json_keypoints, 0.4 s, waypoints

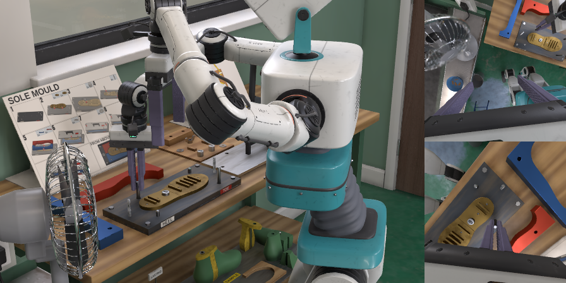R 502 -3 60, 0 0 -100, 98 18 0, 9. L 300 300 359, 0 0 -100, 0 -100 0, 128. Base. Camera -152 1599 887, 25 -89 -38, -97 -26 -1
{"right": {"points": [501.0, -2.9, 180.0, 487.5, -5.6, 59.9, 515.7, -0.5, 60.0]}, "left": {"points": [300.3, 300.5, 478.9, 300.4, 226.4, 358.9, 300.3, 374.4, 358.9]}, "base": [0.0, 0.0, 0.000]}

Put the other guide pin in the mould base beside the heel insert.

{"right": {"points": [501.1, -2.9, 181.9, 482.1, -6.5, 61.8, 521.2, 0.6, 62.0]}, "left": {"points": [300.6, 300.5, 478.9, 300.6, 226.5, 358.9, 300.5, 374.5, 358.9]}, "base": [-0.1, 0.0, 0.000]}
